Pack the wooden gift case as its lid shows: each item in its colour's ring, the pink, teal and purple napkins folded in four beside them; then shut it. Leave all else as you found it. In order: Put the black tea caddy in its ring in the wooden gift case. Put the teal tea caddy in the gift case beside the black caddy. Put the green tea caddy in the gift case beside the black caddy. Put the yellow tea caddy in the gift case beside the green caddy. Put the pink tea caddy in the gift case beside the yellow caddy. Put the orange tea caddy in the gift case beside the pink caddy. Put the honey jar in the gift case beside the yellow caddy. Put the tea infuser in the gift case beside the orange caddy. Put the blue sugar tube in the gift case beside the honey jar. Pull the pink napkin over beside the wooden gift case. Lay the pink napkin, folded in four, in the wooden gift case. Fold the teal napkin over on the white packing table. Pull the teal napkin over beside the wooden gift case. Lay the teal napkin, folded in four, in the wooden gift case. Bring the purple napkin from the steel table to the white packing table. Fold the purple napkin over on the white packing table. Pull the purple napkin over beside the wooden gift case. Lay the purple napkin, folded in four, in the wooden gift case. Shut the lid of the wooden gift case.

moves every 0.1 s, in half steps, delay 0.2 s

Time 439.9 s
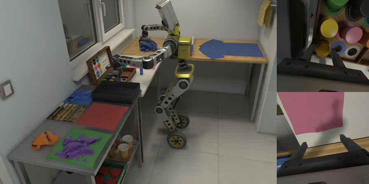C529 R506707884500600500403500526110e572660913 L442723707500600500526500597055e506668673

L500470500
L500480500
hold
hold
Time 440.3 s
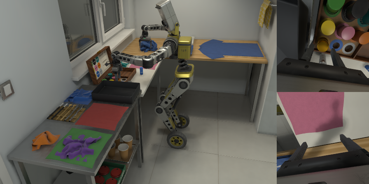C529 R506707884500600500403500526110e572660913 L442715707500600500526500597055e506667673

hold
L506500501
L514500499
L526502498
L534502499
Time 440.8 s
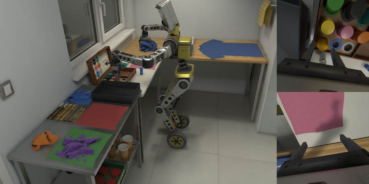C529 R506707884500600500403500526110e572660913 L443715707500600500526500597055e507666672

L542502497
L548504496
L549504498500500498500
L549504498500500498497
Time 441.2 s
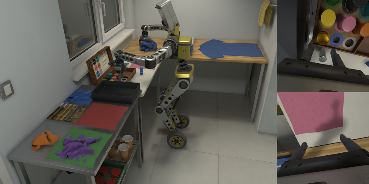C529 R506707884500600500403500526110e572660913 L451716706500600500526500597055e514666667

L545504498
L540506497
L530506498
L520508500
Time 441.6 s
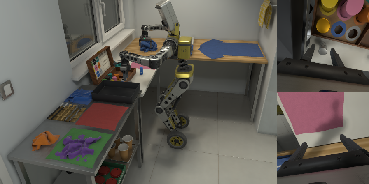C529 R506707884500600500403500526110e572660913 L462716706500600500526500597052e521664663

L510512500
L504518499
L500524500
L500530500
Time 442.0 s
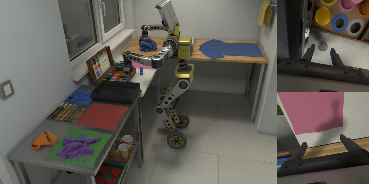C529 R506707884500600500403500526110e572660913 L466719706500600500526500597052e523664662

L502534500
L502532500
L500524500
L500516500
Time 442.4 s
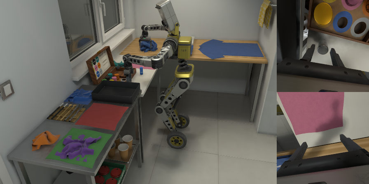C529 R506707884500600500403500526110e572660913 L466726706501600500526500597052e523665662

hold
hold
L500500500500500500474
hold
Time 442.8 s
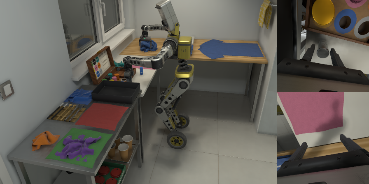C529 R506707884500600500403500526110e572660913 L466728706500600500526500597052e523665663

hold
hold
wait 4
L500488500
L500476500
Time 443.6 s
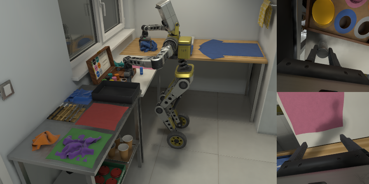C529 R506707884500600500403500526110e572660913 L466728706500600500526500597035e523665663

L500460500
L500446500
L500436500
L500436500
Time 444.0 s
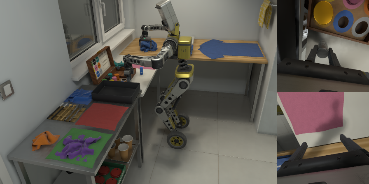C529 R506707884500600500403500526110e572660913 L466722706500600500526500597035e523664662

L500444500
L498452502
L494462511
L490472521
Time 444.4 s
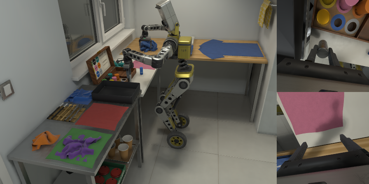C529 R506707884500600500403500526110e572660913 L466709706500600500526500597035e522663663

L486484530
Re500500498 L482492539e465498518
L475498555
L469502566
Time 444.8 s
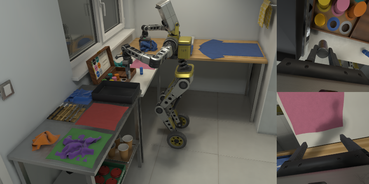C529 R506707884500600500403500526110e572660913 L463703711501600500526500597035e516663666

L467506573
L467504575500500502500
L470504568
L475506555
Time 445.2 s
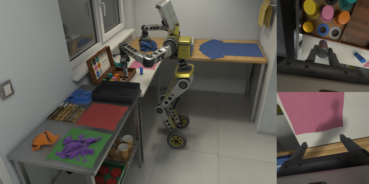C529 R506708884500600500403500526110e572660913 L457704726501600500526500597035e502665676

L485510536
L492512518
L496518509
L497526505
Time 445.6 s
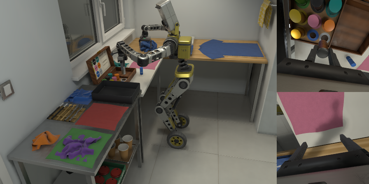C529 R506708884500600500403500526110e572660913 L452705736500600500526500597035e496666682

L498534502
L500538502e500504500
L500536502
L498530502
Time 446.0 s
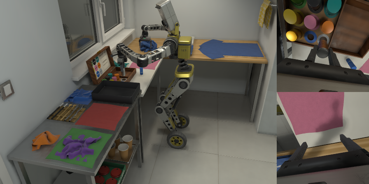C529 R506707884500600500403500526110e572660913 L451712737500600500526500597035e496668682

L500524500
L500516500
L500508500
hold
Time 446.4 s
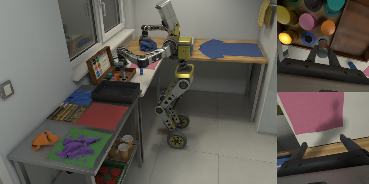C529 R506707884500600500403500526110e572661913 L451718737500600500526500597035e496669682

hold
hold
L500502500
L500506500
L500510500
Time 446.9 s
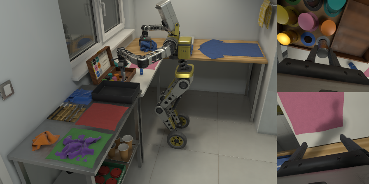C529 R506707884500600500403500526110e572661913 L451719738500600500526500597035e496670682

L500510500
L500510500
L500510500
L500512500
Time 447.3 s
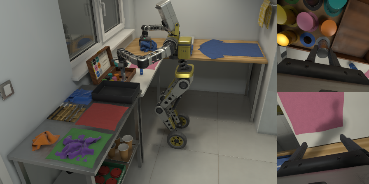C529 R506707884500600500403500526110e572661913 L451721737500600500526500597035e497670682

L500512500
L502510500
L502510500
L500510500
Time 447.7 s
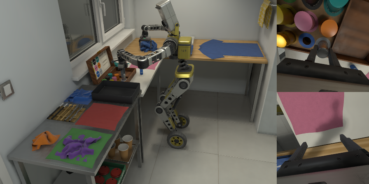C529 R506707884500600500403500526110e572661913 L451724738500600500526500597035e497671681

L498510500
L500510500
L500512500
L500512500
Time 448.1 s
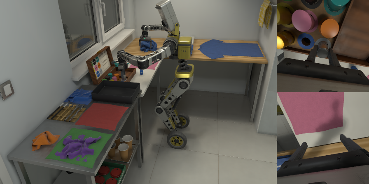C529 R506707884500600500403500526110e572661913 L451726738500600500526500597035e497672681

L500512500
L500500500
hold
hold
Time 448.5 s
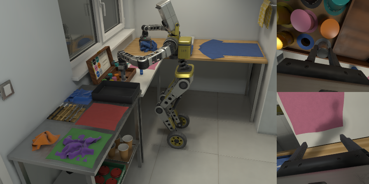C529 R506707884500600500403500526110e572661913 L451726738500600500526500597035e497672682

hold
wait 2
L500500500500500500510
hold
hold
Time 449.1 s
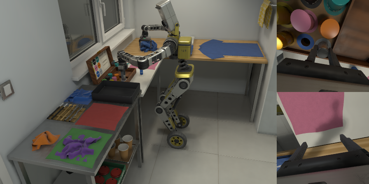C529 R506707884500600500403500526110e572661913 L451726738500600500526500597037e497672682

hold
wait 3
L500492500
L502480500
L500468500
